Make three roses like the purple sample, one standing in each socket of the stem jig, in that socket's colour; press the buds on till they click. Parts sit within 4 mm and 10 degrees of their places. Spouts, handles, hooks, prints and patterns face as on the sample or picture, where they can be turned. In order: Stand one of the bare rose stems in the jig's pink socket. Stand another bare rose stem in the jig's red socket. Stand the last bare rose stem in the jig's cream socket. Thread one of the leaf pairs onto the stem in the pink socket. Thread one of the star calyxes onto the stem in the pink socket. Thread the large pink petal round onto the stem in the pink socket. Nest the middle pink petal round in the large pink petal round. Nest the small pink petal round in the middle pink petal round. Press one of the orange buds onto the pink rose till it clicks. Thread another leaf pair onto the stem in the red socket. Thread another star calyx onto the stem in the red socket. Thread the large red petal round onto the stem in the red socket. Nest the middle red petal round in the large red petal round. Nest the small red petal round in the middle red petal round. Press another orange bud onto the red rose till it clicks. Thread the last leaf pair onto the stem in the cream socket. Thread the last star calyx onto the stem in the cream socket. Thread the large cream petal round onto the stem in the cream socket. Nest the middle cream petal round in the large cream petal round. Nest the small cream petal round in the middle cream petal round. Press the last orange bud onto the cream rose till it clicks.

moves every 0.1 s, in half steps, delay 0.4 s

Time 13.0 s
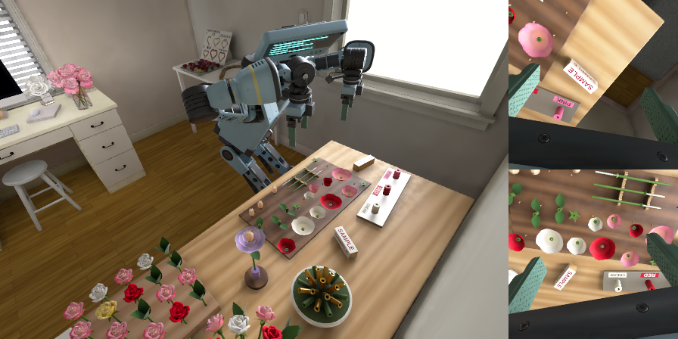C539 R527620439499600500544501590110e452580431 L586632496500600500544500590110e610596566

hold
R500496500 L500496500
R500484500e497484503 L500484500e499494498
R498468501e495466504 L498468501e497482497
R498456501499500498500e496452506 L498454501499500498500e495468498
R498448501e496446508 L500446500e491460499
R500446500e497444510 L500446500e491458499
R501452502e498448507 L500452500e492458501
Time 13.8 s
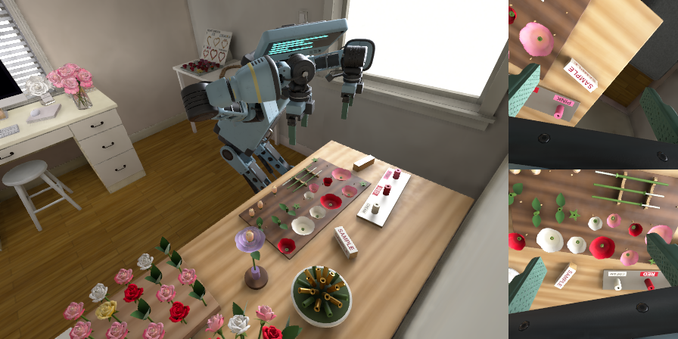C539 R527616439499600500544501590110e452577432 L585628496500600500544500590110e610594566

R500456500e498450505 L500456500e492458503
R500458500e496450506 L500458500e491458503
R500460500e496452506 L498460501499500498500e491460503
R500462500e496452506 L500462500e491460503
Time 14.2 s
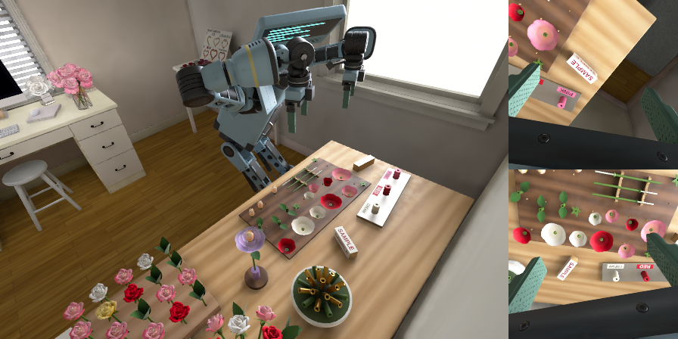C539 R526605440500600499544501590110e451565434 L585616496501600499544500590110e608585565

R500462500499500498500e496452506 L500462500e489460504
R500462500e496450506 L500462500e487460505
R502468499500500500500e499448504 L499470498501500502500e487464507
R502482499501500502500e503452501 L501484497e487472507
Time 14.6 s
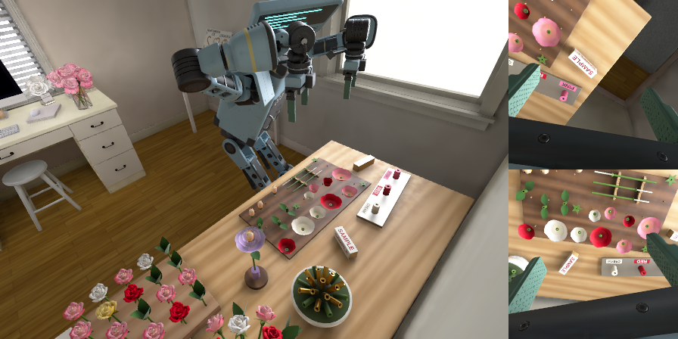C539 R526596440500600499544501590110e451554435 L585607496502600499544500590110e606576566

R504496499501500504500 L504500499501500502500
R503504497 L504504499501500502500
hold
L498492501
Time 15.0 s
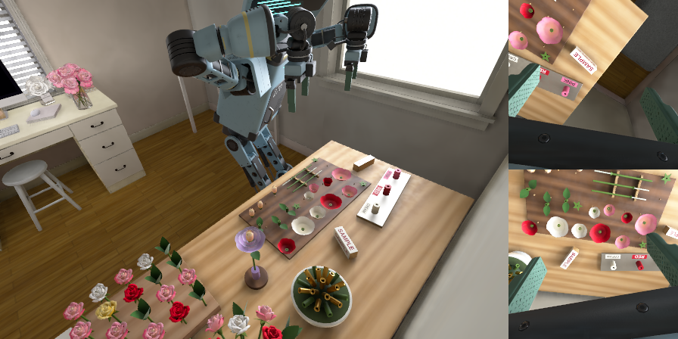C539 R526589440500600499544501590110e450543436 L585600496501600499544500590110e603568567

hold
hold
B500499498
B500496496
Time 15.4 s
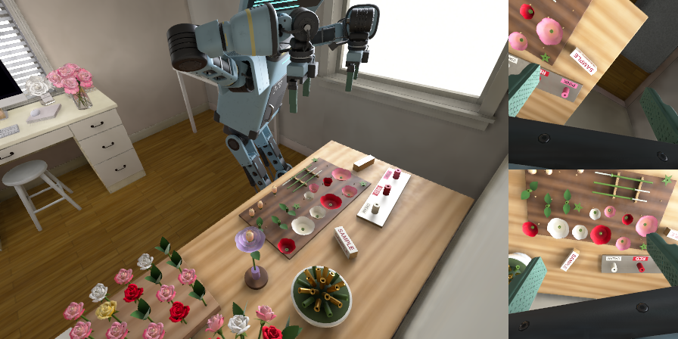C539 R527590439499600500544501590110e451542436 L586601496500600500544500590110e603569567

R498498501 B500492492
B500489488
B500486485
R499500498 B500482482
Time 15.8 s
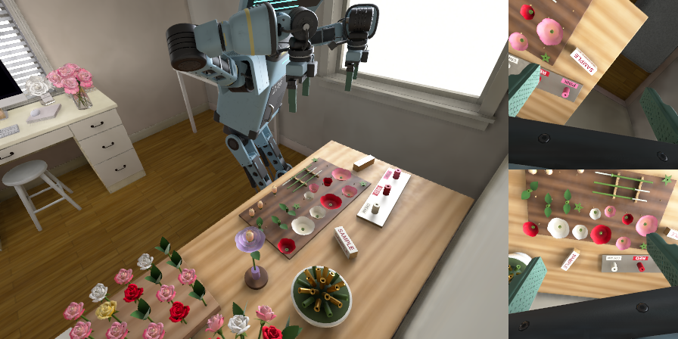C539 R526589438499600500545501589110e450542435 L585601495500600499545500589110e603569566

B500479479
B500477476
B499475473
B499472471
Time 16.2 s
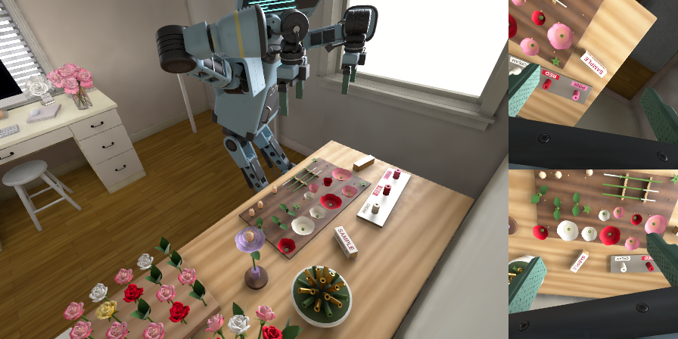C539 R518589432499600500549501587110e442542432 L579601486500600499548500587110e600568556

B499470468
B499468466
B499466464
B500464463
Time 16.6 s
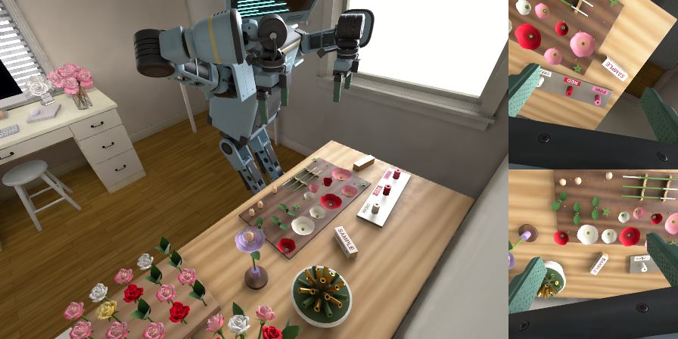C539 R500589420499600500556501583110e426542428 L566601468500600499556500583110e594568538

B499463462
B499462460
B499462459
B499461459
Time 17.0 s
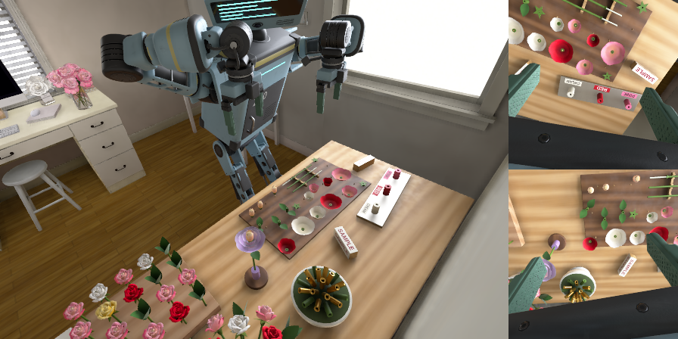C539 R477589407499600500565501576110e405542423 L548601447500600499565500576110e584568515

B499461459
L500500500 B499461459
B499462460
B499462461
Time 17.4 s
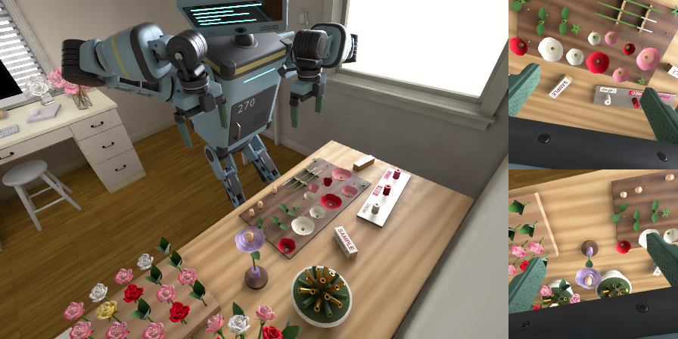C539 R453589397499600500573501568110e381542421 L528601430500600500573500568110e570568490

B499463461
B499464462
B499466464
B499468467
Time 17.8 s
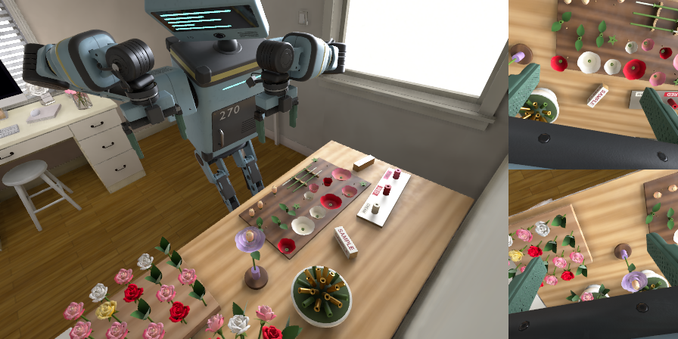C539 R425589389499600500581501559110e356542422 L504601412500600499581500559110e552568467

B499470468
B499472470
B499475473
B500477477
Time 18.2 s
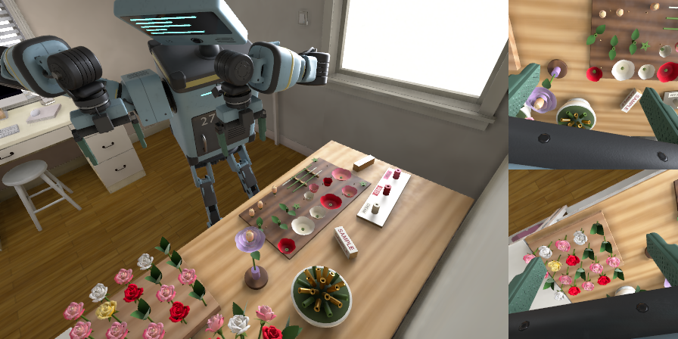C539 R397589385499600500587501549110e335542425 L477601398500600499587500549110e534568449

B500480479
B500483482
B500486485
B500489489
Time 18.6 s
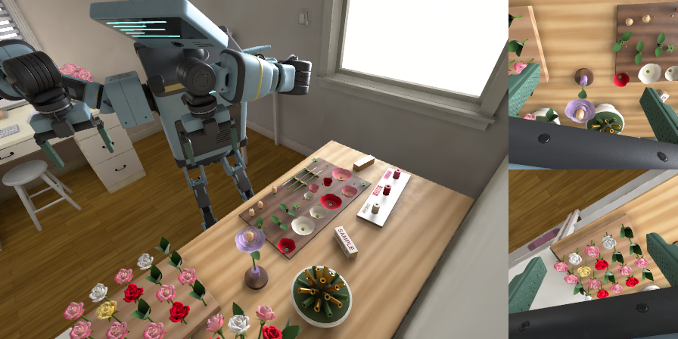C539 R378589384499600500591501541110e318542429 L459601391500600499591500542110e519568436

B500492492
B500496495
hold
hold
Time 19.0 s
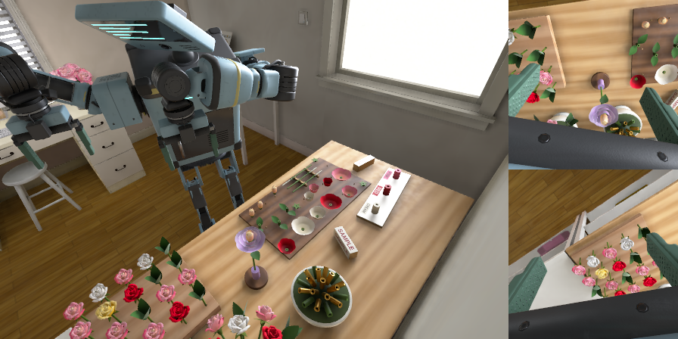C539 R368589384499600500593501538110e310542432 L449601387500600499593500538110e511568429

hold
hold
hold
hold
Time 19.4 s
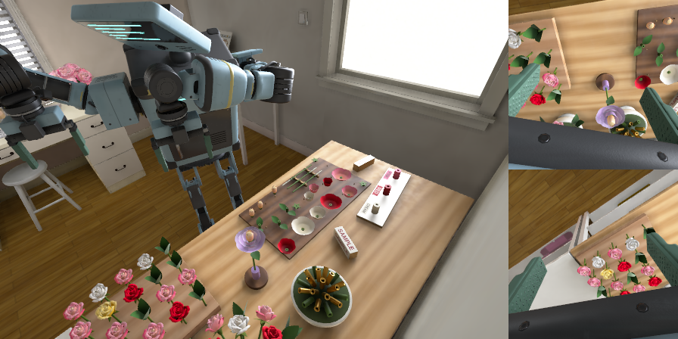C539 R367589384499600500593501537110e308542433 L449601387500600499593500537110e509568428

L500500500501498502500
L497500503502496506500
L493502505503494509500
L491502505504492511500e511502502
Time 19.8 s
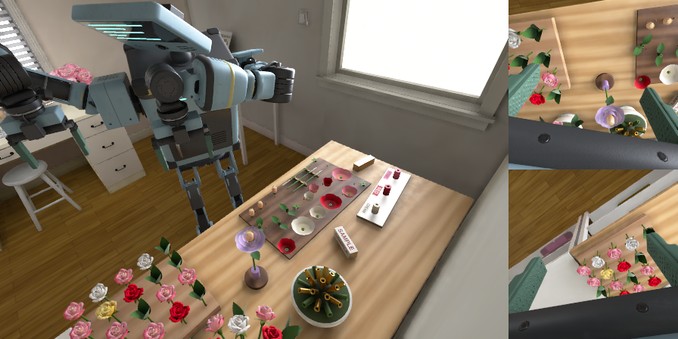C539 R367589384499600500593501537110e308542433 L448601387500600499593500537110e509568428

L488502508506488517500e517498505
L485500512509484520500e522502507
L484498514513480523500e524508506
L480496516516478528500e525512506
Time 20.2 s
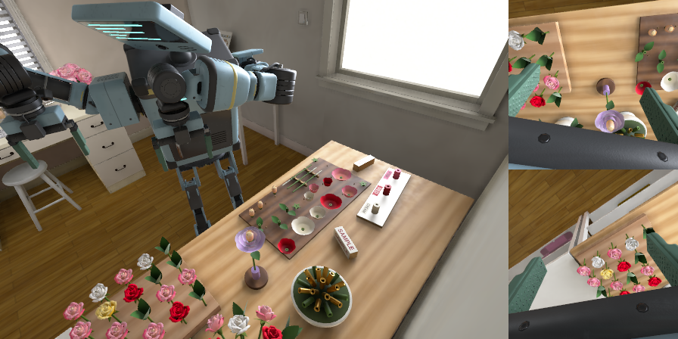C539 R367589384499600501593501537110e308542433 L447601388494600501591505541110e511569429

L478490516518474532500e531510508
L477486519520470533500e533512509
L477480519527466535500e536514511
L477470519533464539500e539514514
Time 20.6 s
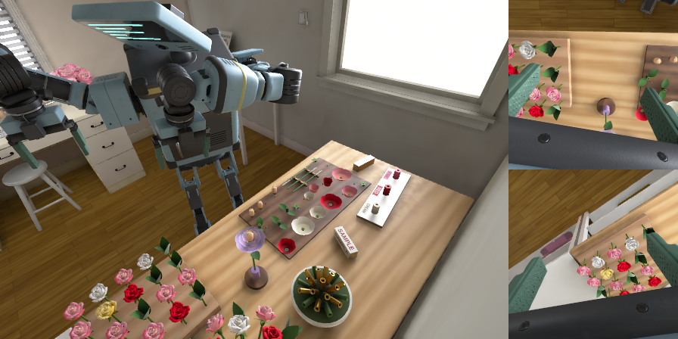C539 R367589384499600501593501537110e308542433 L444601391476597508582516555110e516571430

L476462517536460540500e542516517
L479452514541458543500e543518519
L487446511550456544500e543522521
L493436505557454546500e547520524
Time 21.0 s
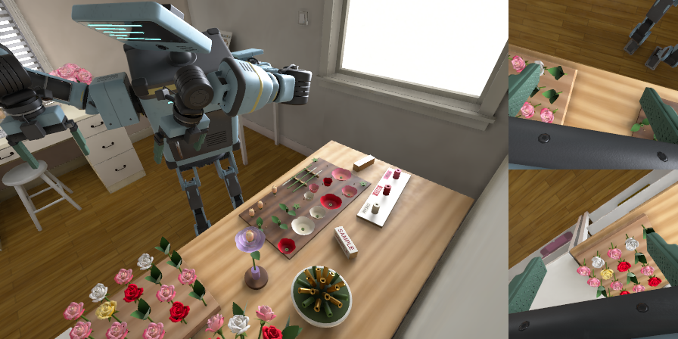C539 R367589384499600501593501537110e308542432 L438597395448584516560522577110e524573432

L501428497561454546500e548520527
L512424487568454548500e549524529
L524416479574454548500e548522534
L538422469581456549500e547526536
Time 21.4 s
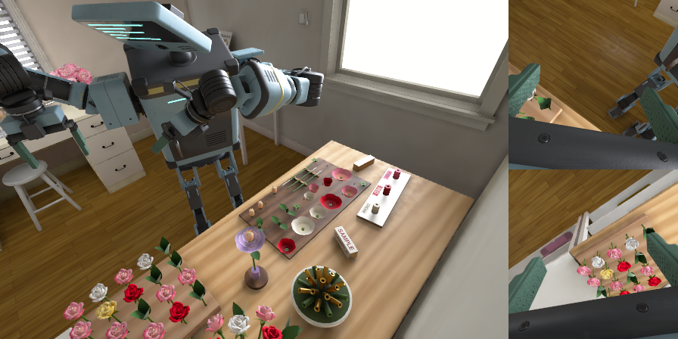C539 R367589384499600500593501537110e308542433 L435584397419555518525505597110e533577437

L553422458585458553500e549524542
L568430448590460555500e547524543
L583442441597464557500e547526547
L598456435598466560500e543524550
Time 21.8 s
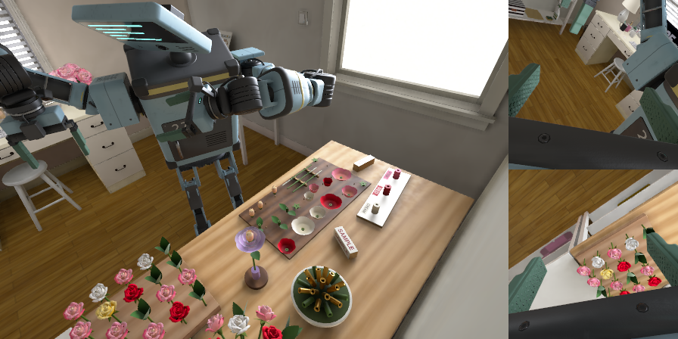C539 R367589384499600500593501537110e308542433 L441565392400509502497448585110e544582444

L611476431601468562500
L620498432602470565500
L626518436601472568500
L627536446598474571500
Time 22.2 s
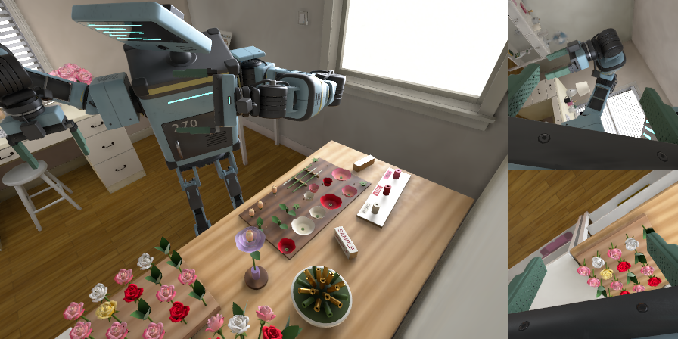C539 R367589384499600500593501537110e308542433 L461554378408476468515406530110e554586454

L626550461596474572500
L620558478591476571500
L615558495581476567500
L618556509571470557500e526494567
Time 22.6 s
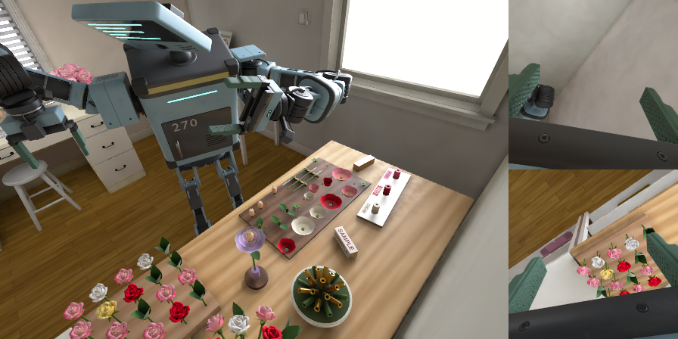C539 R367589384499600501593501537110e308542433 L489559366434473430563428469110e562591467

L628558518561464540500e523494570
L635566526554460519500e519490570
L632566536548462498500e513486566
L622572545548470487500e509490556
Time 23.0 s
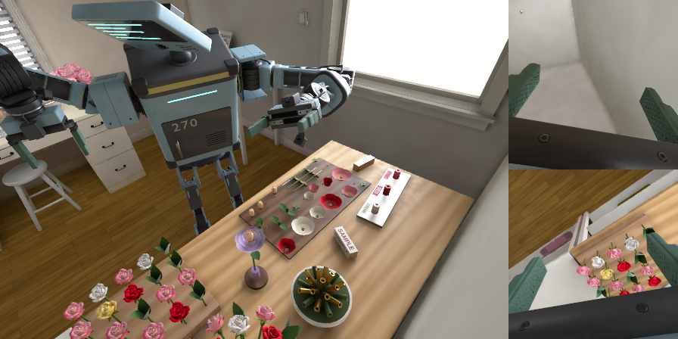C539 R367589384499600500593501537110e308542433 L511570365457492410590483459110e569590482

L613572555547476483500e507492555
L598572565545482484500e505496549
L583562577543488484500
L570562583547494488500
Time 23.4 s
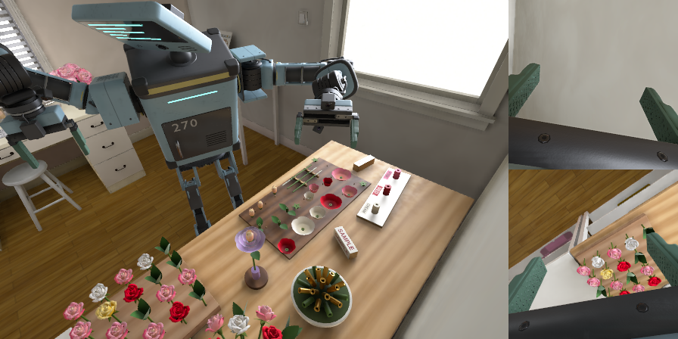C539 R367589384499600500593501537110e308542433 L540584373483526405598498482110e572588496

L557550588543500491500
L545546590540504494500
L534540590537506497500
L525532587536508500500
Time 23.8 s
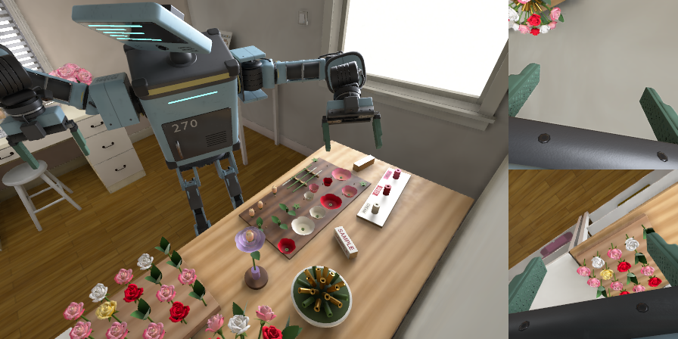C539 R367589384499600500593501537110e308542433 L559599389497558418599492490110e573587507

L517526583532510501500
L513522578529512503500
L507518574525512504500
L503512569523512505500
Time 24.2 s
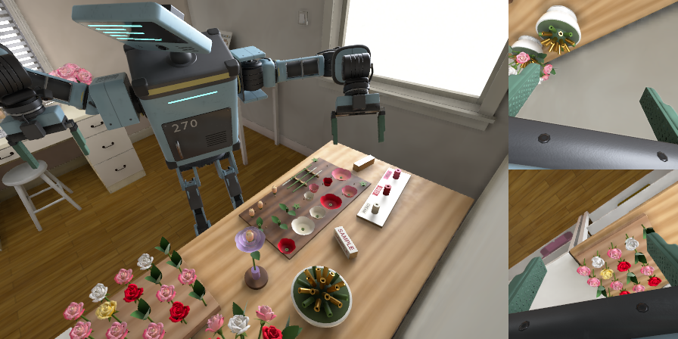C539 R367589384499600500593501537110e308542433 L566608409495579438598494484110e572586517

L501508561519512506500
L499506551517512505500
L499504545514510503500
L498502537510508505500
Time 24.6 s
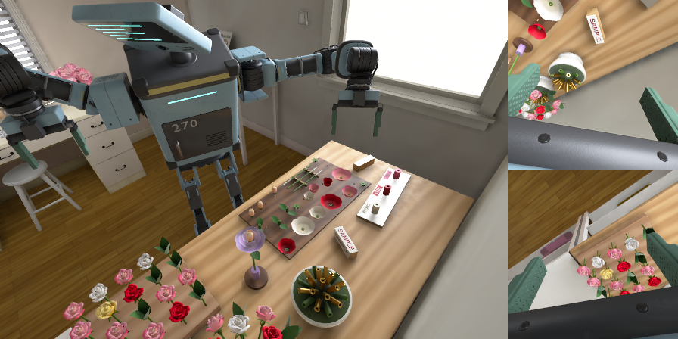C539 R367589384499600500593501537110e308542433 L568612426488588455597500474110e571586523

L497500529508506504500
L499500520505506502500
L500500511
L499500504503500501500
